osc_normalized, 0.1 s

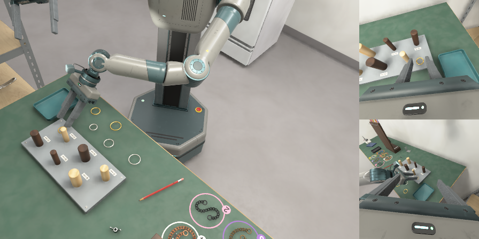R 490 -462 301, 77 25 -58, 8 -95 -30, 128. L 665 -342 69, 52 -43 -74, -65 -76 -1, 43. Camera 1278 70 923, -64 0 -77, -13 99 11

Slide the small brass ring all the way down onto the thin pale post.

[0.000, 0.000, 0.000, 0.000, 0.000, 0.000, -1.00, 0.023, -0.021, -0.036, -0.005, 0.006, 0.006, 0.33]
